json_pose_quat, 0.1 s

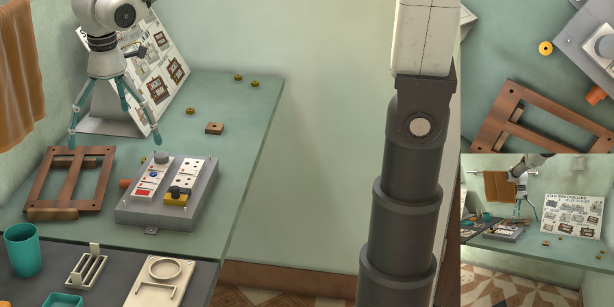R 613 -176 89, -5 -5 -100, -21 98 -4, 175, tips 0 -106 194, 91 53 194, -92 53 194. Base. Camera 88 1057 779, 19 -85 -49, -98 -21 -1
{"arm": {"position": [0.613, -0.176, 0.089], "rotation": [0.029, 0.105, -0.994, 0.022], "gripper": 0.175, "thumb": [0.000, -0.106, 0.194], "index": [0.091, 0.053, 0.194], "middle": [-0.092, 0.053, 0.194]}, "base": [0.000, 0.000, 0.000]}

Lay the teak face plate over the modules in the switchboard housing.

{"arm": {"position": [0.627, -0.148, 0.090], "rotation": [0.000, 0.105, -0.994, 0.002], "thumb": [0.000, -0.106, 0.193], "index": [0.092, 0.054, 0.194], "middle": [-0.093, 0.053, 0.194]}}
